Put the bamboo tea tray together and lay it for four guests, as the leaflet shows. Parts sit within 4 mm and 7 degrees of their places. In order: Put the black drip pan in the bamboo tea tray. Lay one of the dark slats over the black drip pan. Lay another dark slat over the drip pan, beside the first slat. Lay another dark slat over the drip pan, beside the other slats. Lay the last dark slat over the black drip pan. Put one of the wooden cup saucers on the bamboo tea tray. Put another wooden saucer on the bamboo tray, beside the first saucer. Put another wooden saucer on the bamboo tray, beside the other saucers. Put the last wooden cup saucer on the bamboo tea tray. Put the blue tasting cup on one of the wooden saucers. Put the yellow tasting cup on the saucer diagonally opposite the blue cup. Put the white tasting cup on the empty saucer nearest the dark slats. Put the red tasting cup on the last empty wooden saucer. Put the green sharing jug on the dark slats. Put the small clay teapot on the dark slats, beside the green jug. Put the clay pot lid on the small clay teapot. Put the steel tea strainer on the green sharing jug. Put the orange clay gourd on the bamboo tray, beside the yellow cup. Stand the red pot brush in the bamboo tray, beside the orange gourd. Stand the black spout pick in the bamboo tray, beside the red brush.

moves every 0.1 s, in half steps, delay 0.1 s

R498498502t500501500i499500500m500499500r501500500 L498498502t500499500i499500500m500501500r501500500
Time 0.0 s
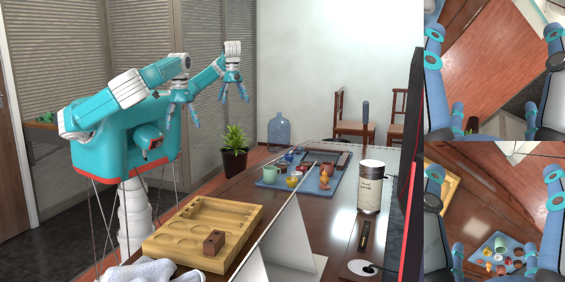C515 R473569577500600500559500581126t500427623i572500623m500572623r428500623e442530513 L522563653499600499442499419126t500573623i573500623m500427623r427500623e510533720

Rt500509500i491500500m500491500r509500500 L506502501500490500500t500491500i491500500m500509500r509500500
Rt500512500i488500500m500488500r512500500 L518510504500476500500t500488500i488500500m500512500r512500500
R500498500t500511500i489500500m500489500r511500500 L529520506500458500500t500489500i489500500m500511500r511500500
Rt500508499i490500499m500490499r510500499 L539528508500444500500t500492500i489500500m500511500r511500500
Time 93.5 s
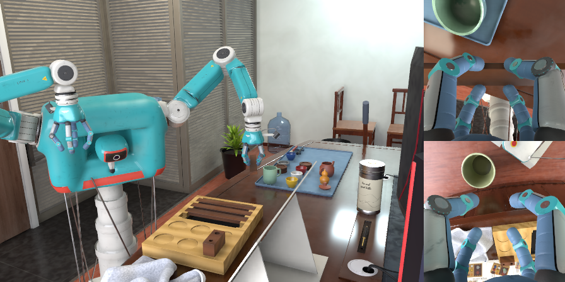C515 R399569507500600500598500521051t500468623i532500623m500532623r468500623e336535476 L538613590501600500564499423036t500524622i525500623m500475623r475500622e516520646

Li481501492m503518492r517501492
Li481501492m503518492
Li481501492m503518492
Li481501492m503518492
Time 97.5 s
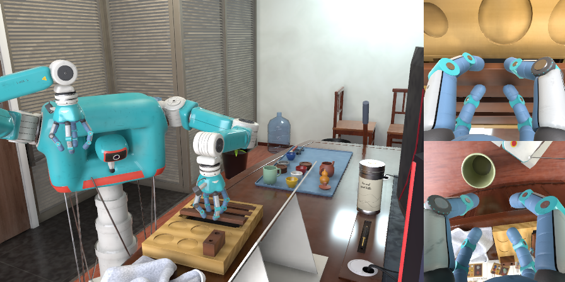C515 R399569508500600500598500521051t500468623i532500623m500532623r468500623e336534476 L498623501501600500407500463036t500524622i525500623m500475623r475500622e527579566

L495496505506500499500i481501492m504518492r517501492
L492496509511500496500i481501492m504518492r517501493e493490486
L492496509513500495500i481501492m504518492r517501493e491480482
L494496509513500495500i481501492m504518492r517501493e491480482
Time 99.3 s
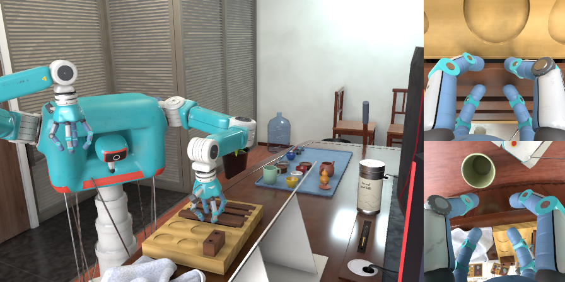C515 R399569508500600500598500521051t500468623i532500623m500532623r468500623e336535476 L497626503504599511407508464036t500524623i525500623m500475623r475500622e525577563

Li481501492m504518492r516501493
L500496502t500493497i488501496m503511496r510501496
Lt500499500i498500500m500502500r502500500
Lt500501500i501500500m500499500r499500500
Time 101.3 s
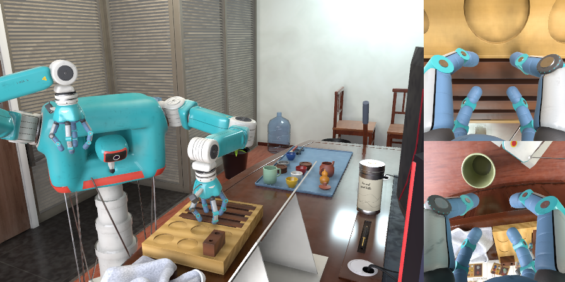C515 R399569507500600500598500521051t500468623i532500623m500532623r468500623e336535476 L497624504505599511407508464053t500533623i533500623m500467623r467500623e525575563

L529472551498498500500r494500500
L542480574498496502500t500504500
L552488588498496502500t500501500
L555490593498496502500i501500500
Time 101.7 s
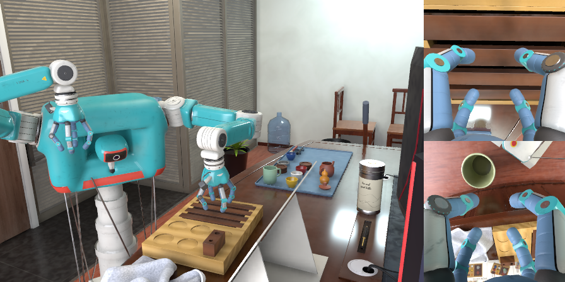C515 R399569507500600500598500521051t500468623i532500623m500532623r468500623e336535476 L504620516504599509408507462064t500539623i538500623m500462623r462500623e532572572

L554492595498496502500
L557492593500496502500
L555490593500496502500
L555490593498496502500
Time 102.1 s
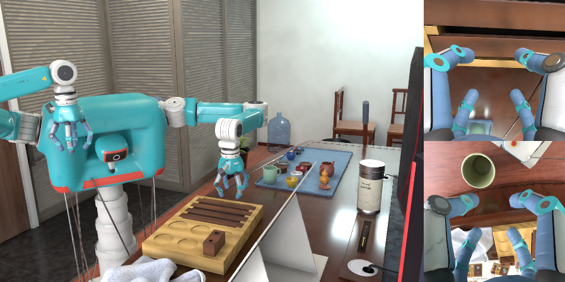C515 R399569508500600500598500521051t500468623i532500623m500532623r468500623e336535476 L518619539503600508409506459064t500539623i538500623m500461623r461500623e542566602

L554490595498494502500
L556492595
L557492593498496500500
L557490593498496502500
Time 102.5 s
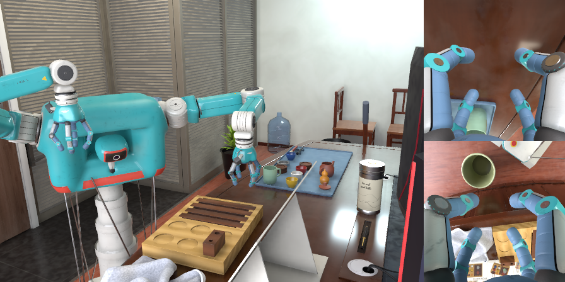C515 R399569508500600500598500521051t500468623i532500623m500532623r468500623e336535476 L530617559502600506410505456064t500539623i538500623m500461623r461500623e540554626

L554490595498496502500
L557492593498496500500
L557494593498496500500
L556494595498496502500
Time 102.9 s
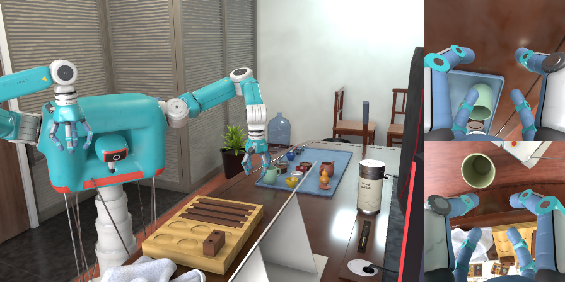C515 R399569508500600500598500521051t500468623i532500623m500532623r468500623e336535476 L542616579501600504412503453064t500539623i538500623m500461623r461500623e529537643

L556496595498496502500e451450541
L555496593498496500500e458466534
L557498593498496500500
L554500595498496502500
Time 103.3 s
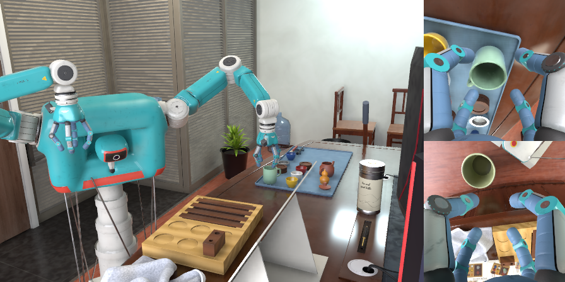C515 R399569508500600500598500521051t500468623i532500623m500532623r468500623e336535476 L555616599501600502413502450064t500539623i538500623m500461623r461500623e519528651

L554502595498496502500
L555506593
L553512590500496500500
L544522574
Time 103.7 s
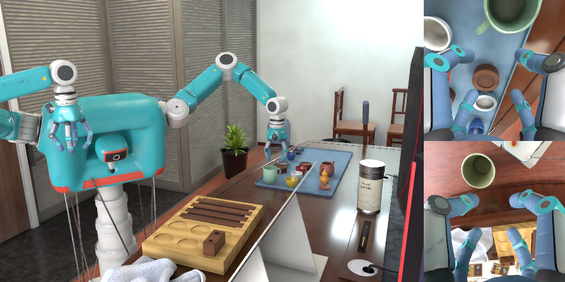C515 R399569508500600500598500521051t500468623i532500623m500532623r468500623e336535476 L567617620500600500415500447064t500539623i538500623m500461623r461500623e516527653

L532528553500498500500
L518526530
L506520511
L500512502
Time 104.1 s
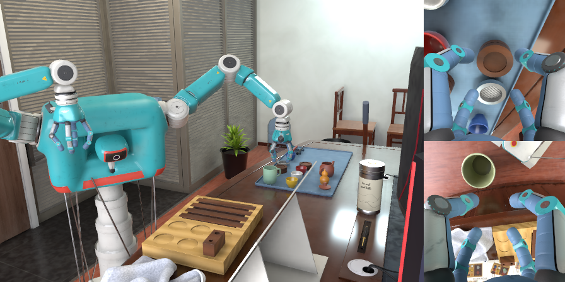C515 R399569508500600500598500521051t500468623i532500623m500532623r468500623e336535476 L572623627500600500416500447064t500539623i538500623m500461623r461500623e518529653

L500502502
hold
hold
L498508500498500500500
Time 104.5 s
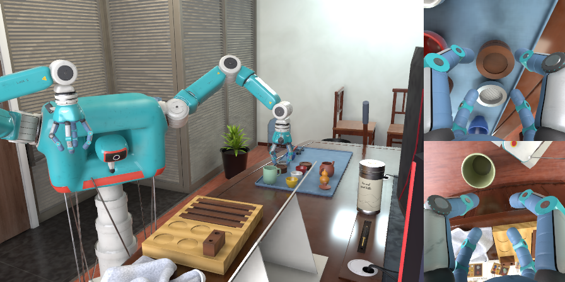C515 R399569508500600500598500521051t500468623i532500623m500532623r468500623e336535476 L572624627500600500416500447064t500539623i538500623m500461623r461500623e519529653

L496518497
L496526497
L498530500
L500526500
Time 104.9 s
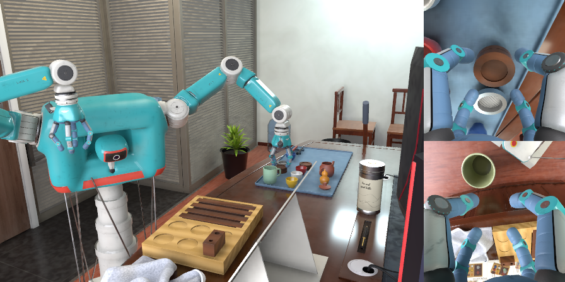C515 R399569508500600500598500521051t500468623i532500623m500532623r468500623e336535476 L571630627500600500415500447064t500539623i538500623m500461623r461500623e521531652

L500516502
L498506502
hold
L500498500
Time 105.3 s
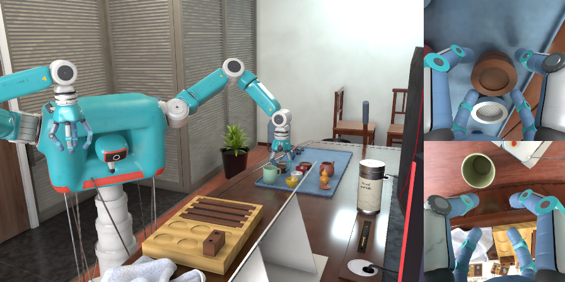C515 R399569508500600500598500521051t500468623i532500623m500532623r468500623e336535476 L571632627500600500416500447064t500539623i538500623m500461623r461500623e522532651

Lt500495500i496500500m500504500r504500500
Lt500488500i488500500m500512500r512500500
Lt500488500i488500500
Lt500498499i497500499m500503499r503500499
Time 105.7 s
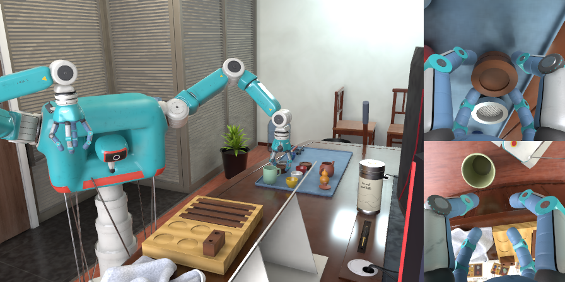C515 R399569508500600500598500521051t500468623i532500623m500532623r468500623e336535476 L571632627500600500416500446050t500531624i532500624m500467624r468500623e522532651

Lt500494497i492500497m500509497r508500497
Lt500489495i484500494m500517494r516500494
Lt500485495i480500493m500520493r520500493
Lm500520493
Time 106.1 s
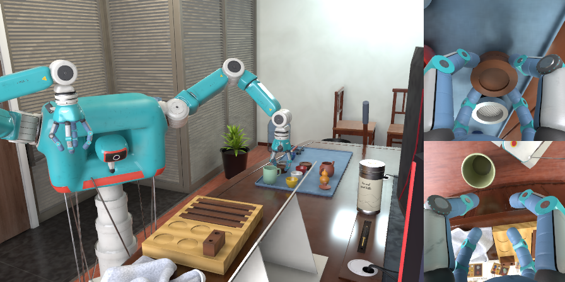C515 R399569508500600500598500521051t500468623i532500623m500532623r468500623e336535476 L571632627500600500416500446049t500530622i531500623m500469623r469500622e522532651

Lt500487496
hold
hold
L497484504
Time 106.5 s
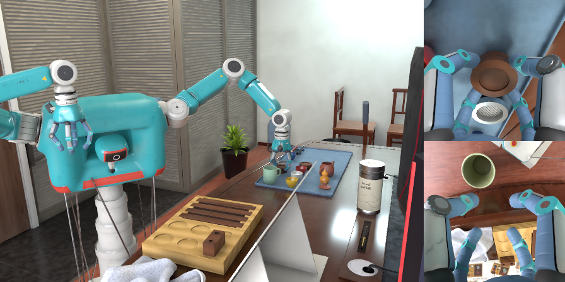C515 R399569508500600500598500521051t500468623i532500623m500532623r468500623e336535476 L571632627500600500416500446048t500530623i530500623m500469623r469500622e522532651

L493468505
L484452489
L474442466
L458442443e475478511
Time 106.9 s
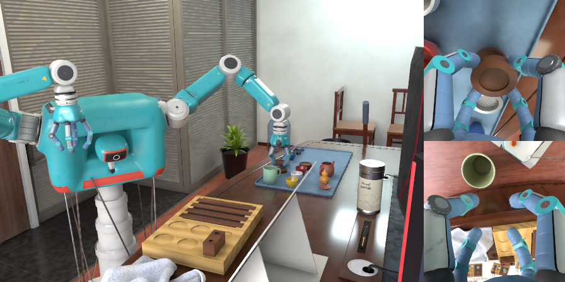C515 R399569508500600500598500521051t500468623i532500623m500532623r468500623e336535476 L569625625500600500415500447048t500530623i530500623m500469623r469500622e519529652

L446452426
L441470417500502500500
L438486412
L437494410
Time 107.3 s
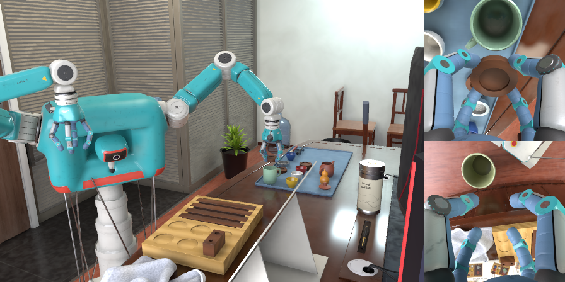C515 R399569508500600500598500521051t500468623i532500623m500532623r468500623e336534476 L555616606500600500415500448048t500530623i530500623m500469623r469500622e516525653

L437496410
L437498410
L436498412
L435498409498502500500
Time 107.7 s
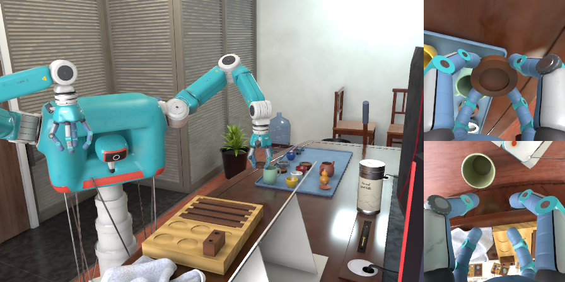C515 R399569508500600500598500521051t500468623i532500623m500532623r468500623e336534476 L541616586500600500415500448048t500530623i530500623m500469623r469500622e523530648

L435500409
L437502410
L437502410
L436502412
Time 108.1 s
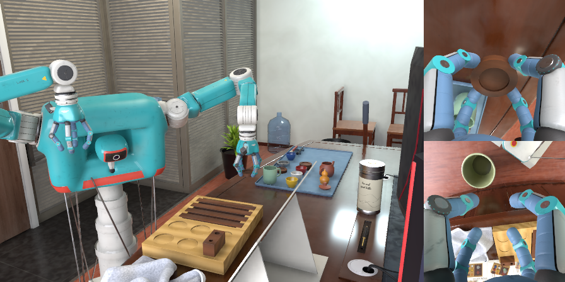C515 R399569508500600500598500521051t500468623i532500623m500532623r468500623e336534476 L527617566500600500414500449048t500530623i530500623m500469623r469500622e535546636

L434502411e542580404
L435502409500502502500e530576390
L434502411e517568385
L434504413
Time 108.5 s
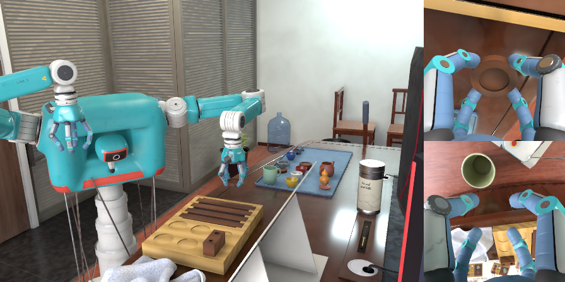C515 R399569508500600500598500521051t500468623i532500623m500532623r468500623e336535476 L513618547499600500414499449048t500530623i530500623m500469623r469500622e542563613

L434504411
L434502411498502498500
L434504413
L436504412
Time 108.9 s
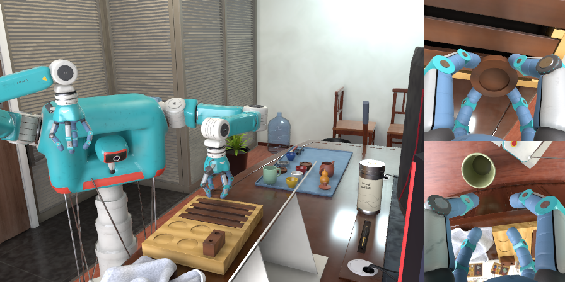C515 R399569508500600500598500521051t500468623i532500623m500532623r468500623e336535476 L499619527500600500414500450048t500530623i530500623m500469623r469500622e538573587

L436502412
L434502413500502500500
L436502414
L436502414
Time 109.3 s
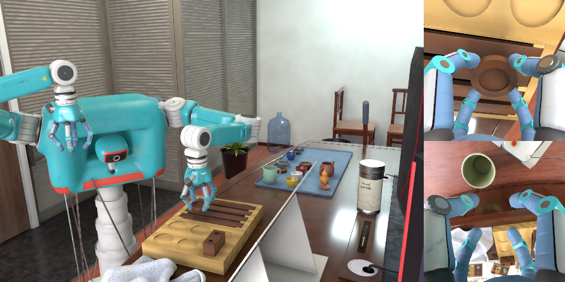C515 R399569508500600500598500521051t500468623i532500623m500532623r468500623e336535476 L485621507500600500413500451048t500530623i530500623m500469623r469500622e527576565

L436502414
L434504413498502500500
L436502414
L444502423
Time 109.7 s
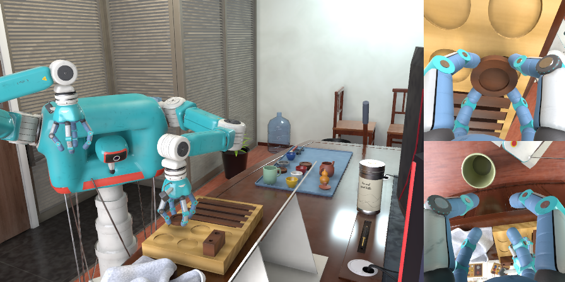C515 R399569507500600500598500521051t500468623i532500623m500532623r468500623e336535476 L471622488500600500413500451048t500530623i530500623m500469623r469500622e510575547

L453502438
L471506462
L489508484
L498506498
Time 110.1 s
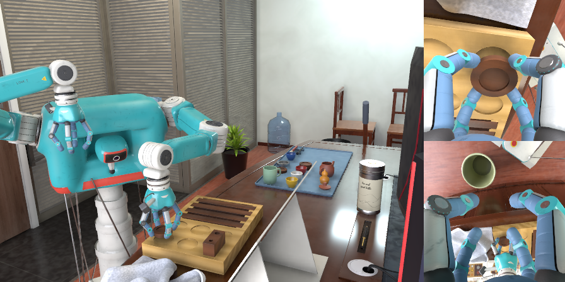C515 R399569508500600500598500521051t500468623i532500623m500532623r468500623e336535476 L464624478500600500413500451048t500530623i530500623m500469623r469500622e499575541

hold
hold
hold
L500498500
L502504500
